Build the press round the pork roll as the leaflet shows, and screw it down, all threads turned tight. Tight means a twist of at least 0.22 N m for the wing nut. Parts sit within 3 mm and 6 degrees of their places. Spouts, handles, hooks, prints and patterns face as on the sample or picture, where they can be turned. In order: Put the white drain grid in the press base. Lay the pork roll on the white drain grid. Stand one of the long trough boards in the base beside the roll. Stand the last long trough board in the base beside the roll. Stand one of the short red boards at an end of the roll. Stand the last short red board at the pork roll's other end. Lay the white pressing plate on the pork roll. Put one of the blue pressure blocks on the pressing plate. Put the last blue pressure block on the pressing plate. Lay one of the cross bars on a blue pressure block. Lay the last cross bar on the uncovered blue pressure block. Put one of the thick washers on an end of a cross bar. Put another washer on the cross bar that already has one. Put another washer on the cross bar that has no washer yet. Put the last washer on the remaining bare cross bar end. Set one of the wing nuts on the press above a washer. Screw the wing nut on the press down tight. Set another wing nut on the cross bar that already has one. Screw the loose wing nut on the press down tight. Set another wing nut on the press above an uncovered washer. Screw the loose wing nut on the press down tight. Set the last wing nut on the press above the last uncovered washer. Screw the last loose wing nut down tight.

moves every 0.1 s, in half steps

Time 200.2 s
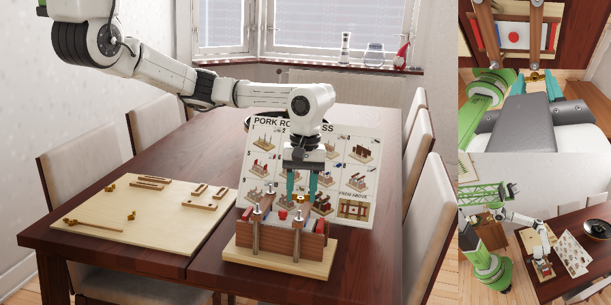C519 R546624524500600500600500490041e483570577

R500514500
hold
hold
R498498499500498500500
hold
R500498500500500500500
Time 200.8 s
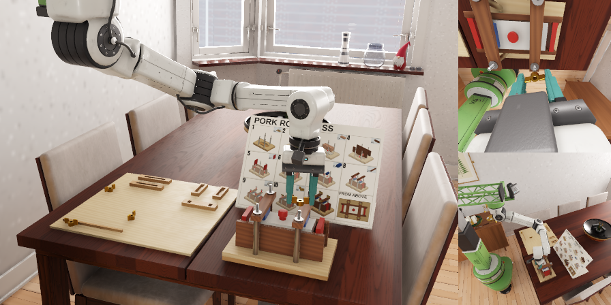C519 R546626524500600500600500491041e483572577

hold
hold
R500512500
R500526500
R498532499
R498532499e495510496
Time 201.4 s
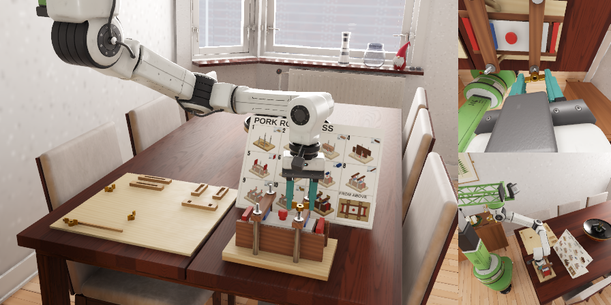C519 R546630524500600500600500490041e482574576

R500526500e496506499
R500518500500504500500
R500508500500530500500
R500502500500562500500
R500502500500590500500e510472509
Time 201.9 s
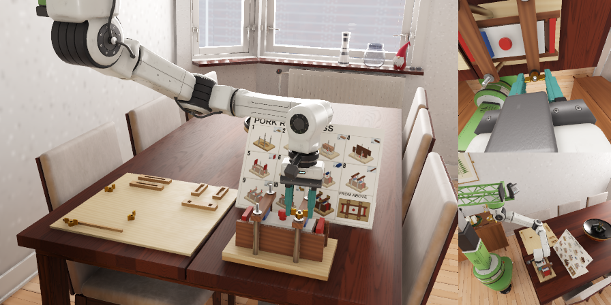C519 R546634524500600500595500469041e482573576

R500502500500606500500
R500502500500612500500e513464511
R500502500500612500500
R500502500500600500500
R500502500500582500500e506478506
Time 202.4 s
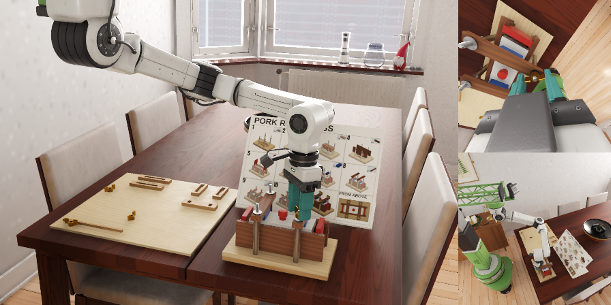C519 R546634524500600500537500407041e485565579

R500502500500558500500
R500500500500536500500
R500500500500516500500
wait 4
R500502500500500500511
hold
hold
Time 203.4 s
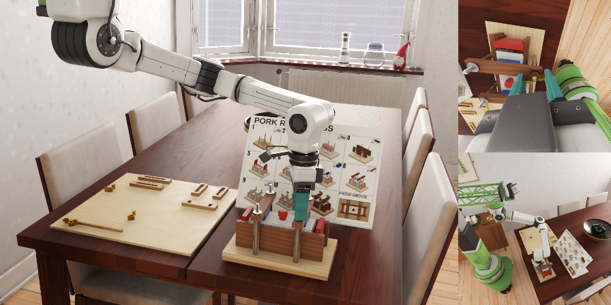C519 R546634524500600500499500400041e486563579

hold
hold
hold
R503490499
R508478501
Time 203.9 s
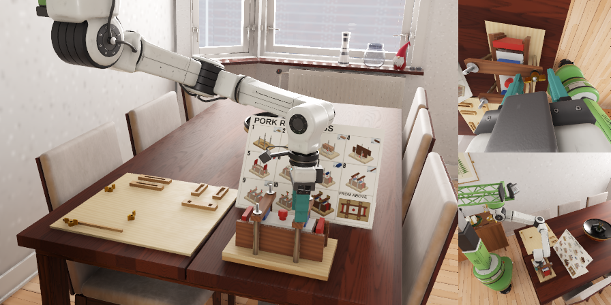C519 R546634524500600500500500400052e486563579

R518474495
R528482484
R529492469
R520504458
R508508456e525502475
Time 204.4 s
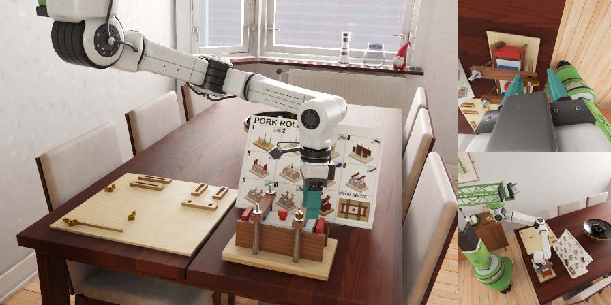C519 R552631519500600500499500400052e492562574

R496506461e516502484
R480502470e504502495
R464502482
R453500495
R447500502
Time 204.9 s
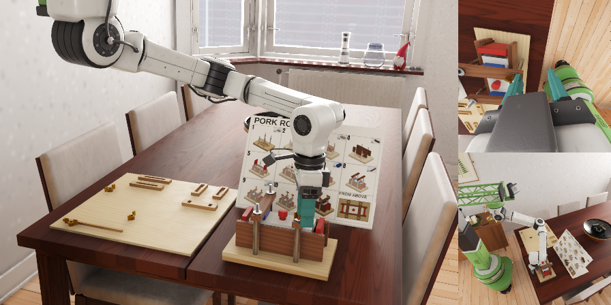C519 R548632513500600500499500400052e492562574

R454500512
R471500524
R489500532
R502500532
R518500529e498490508
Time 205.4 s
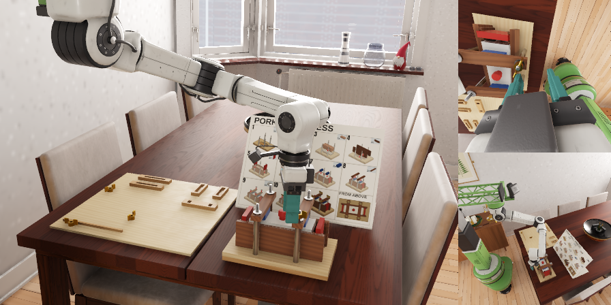C519 R540632518500600500499500400052e486563579

R537500521e514488496
R549500510
R554500501
R544500487
R529498476
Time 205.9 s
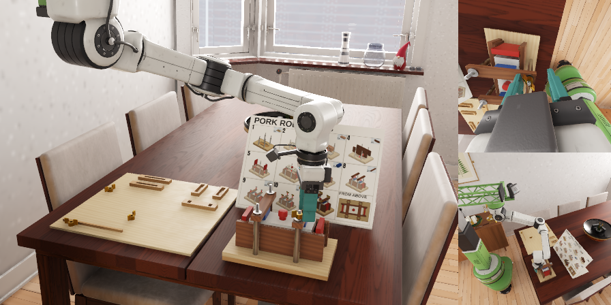C519 R551632520500600500500500400052e491562575

R512498468
R497500465
R481500469
R463500477e491500508
R452500491
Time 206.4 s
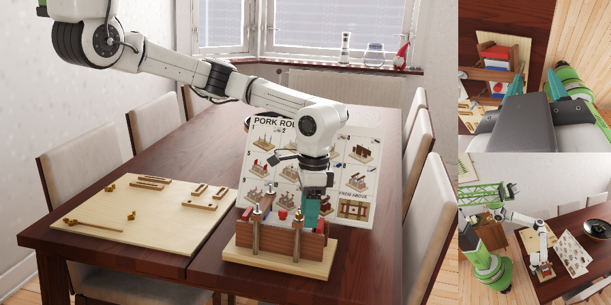C519 R549632513500600500499500400053e493562573

R448500500
R454500512
R471500524
R488500532
R502500534
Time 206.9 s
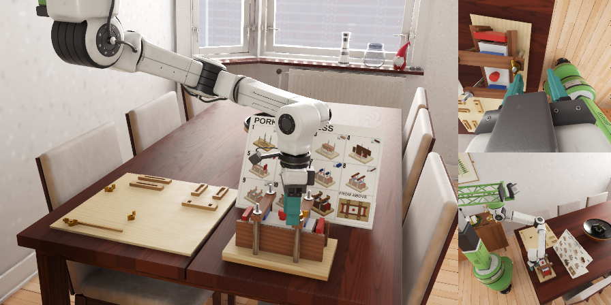C519 R540632516500600500499500400051e487563579

R517500531
R537498521
R548498509
R552498500e533490477
R544500487e533490475
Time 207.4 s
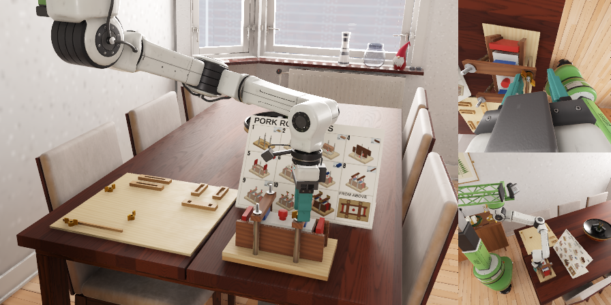C519 R549633521500600500500500400052e489562577

R530500474
R512500468
R498500466
R481500469
R461500477
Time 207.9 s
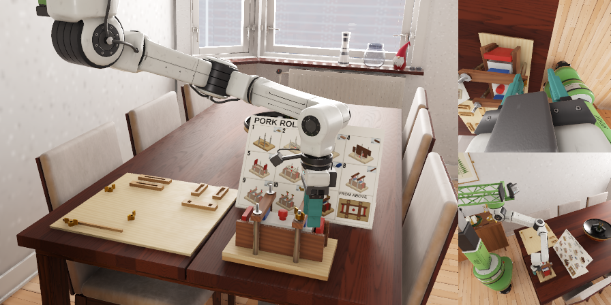C519 R551633514500600500500500400053e494562572

R451500490
R447500502
R456500513e472498527
R471500524
R488500532
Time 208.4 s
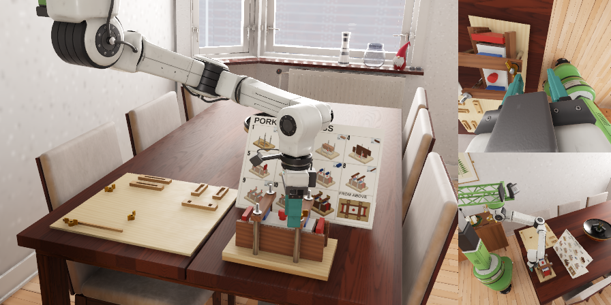C519 R540633515500600500499500400052e488563578

R502500534
R517500531
R537498521
R549498510
R554498501
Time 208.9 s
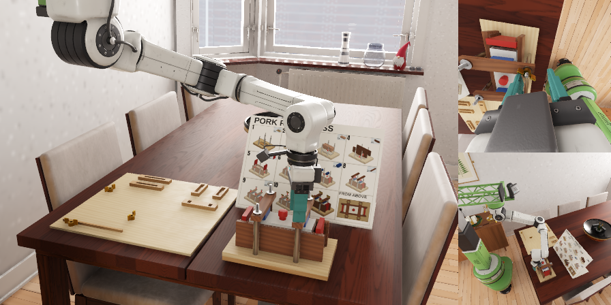C519 R546633521500600500500500400052e488562578

R544500487
R527500475
R511500468e523496480
R497500465
R481500467
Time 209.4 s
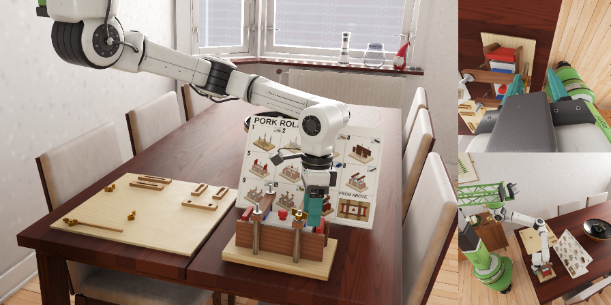C519 R552633515500600500500500400053e494562572

R463500477
R452500491
R447500502
R454500512
R471500524
